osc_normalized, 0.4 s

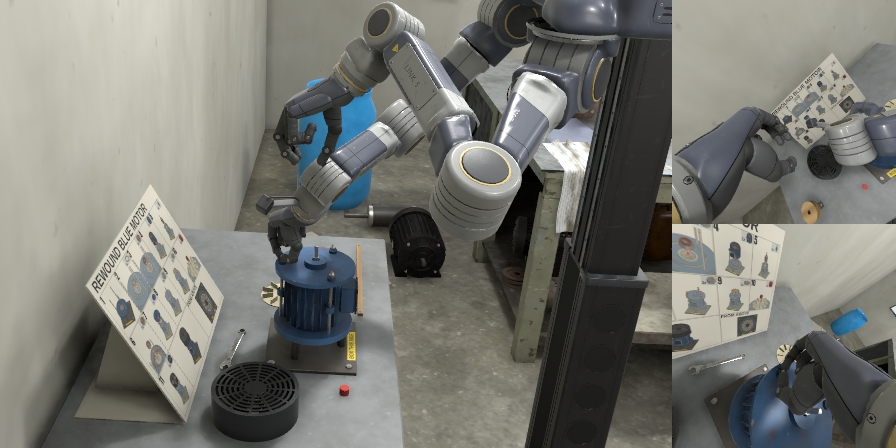R 489 -7 191, 0 0 -100, 53 -85 0, 0, tips 17 36 107, 19 56 109, 6 45 63, -10 43 56, -22 42 51. L 443 165 472, 2 1 -100, -98 17 -2, 26, tips 15 -27 124, 24 -67 125, 7 -67 125, -10 -40 66, -21 -39 59. Base. Camera 406 1308 898, -1 -90 -43, -100 -2 5

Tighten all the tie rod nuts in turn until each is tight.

[0.000, -0.002, -0.001, -0.004, -0.002, -0.108, 1.00, 0.000, 0.000, 0.000, 0.000, 0.000, 0.000, 0.000, 0.000, 0.000, 0.000, 0.000, 0.000, 0.000, 0.000, 0.000, 0.000, 0.000, 0.000, 0.000, 0.000, 0.000, 0.45, 0.000, 0.000, 0.000, 0.000, 0.000, 0.000, 0.000, 0.000, 0.000, 0.000, 0.000, 0.000, 0.000, 0.000, 0.000, 0.000, 0.000, 0.000]
